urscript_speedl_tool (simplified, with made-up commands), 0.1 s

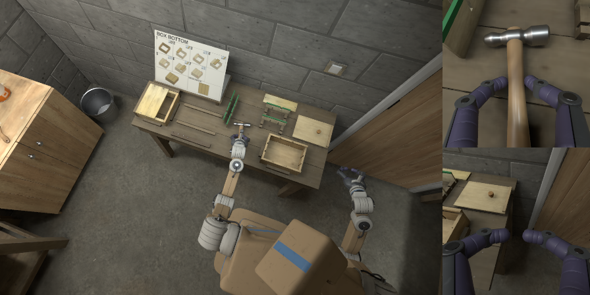R 602 1179 284, 17 58 80, 98 -1 -21, 15, tips 0 -16 130, 0 16 130. L 97 1366 520, 10 75 66, 99 0 -15, 21, tips 0 19 146, 0 -19 147. Base. Camera 1385, -1 95 31, 100 1 0

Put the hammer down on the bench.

right: speedl(in_tool([0.000, 0.000, 0.000, 0.00, 0.00, 0.00]), a=5)
right: rq_move(226)
right: set_thumb([0.000, 0.000, 0.000])
right: set_index([0.000, 0.000, 0.000])
left: speedl(in_tool([0.000, 0.000, 0.000, 0.00, 0.00, 0.00]), a=5)
left: rq_move(251)
left: set_thumb([0.000, -0.182, -0.081])
left: set_index([0.000, 0.226, -0.130])
set_base([0.000, 0.000, 0.00])
